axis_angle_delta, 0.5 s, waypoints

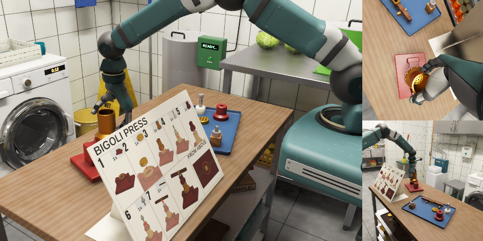R 670 214 154, 51 31 -80, -68 -42 -60, 73, tips 12 1 124, 22 90 125, 5 90 125. Base. Camera -86 809 617, 56 -70 -44, -78 -63 3

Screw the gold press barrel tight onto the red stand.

position: 0.3 0.0 0.0; rotation: 0.01 -0.01 1.00 50.0; gripper: 7.9; thumb: 0.3 -0.2 0.0; index: -0.1 0.4 0.0; middle: -0.1 0.4 0.0
base: 0.0 0.0 0.0
